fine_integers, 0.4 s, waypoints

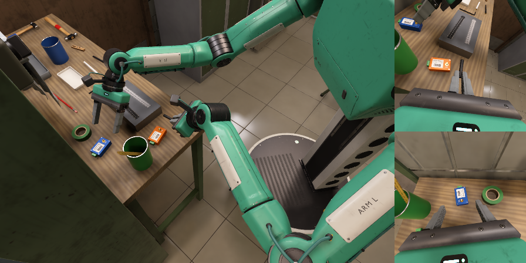R 819 -58 72, 38 55 -74, 81 -58 -1, 75. L 592 -46 62, 50 -53 -69, -66 -75 10, 7. Base. Camera 576 446 722, -6 -55 -83, -99 15 -2
81910,-5826,7215,-23610,-12096,-9023,7496,59212,-4608,6239,24432,-8590,9909,723,0,0,0

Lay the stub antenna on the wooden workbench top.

83564,-4255,5415,-23789,-12098,-8894,7496,58619,-4518,3239,23492,-10627,11084,652,-7,-56,6
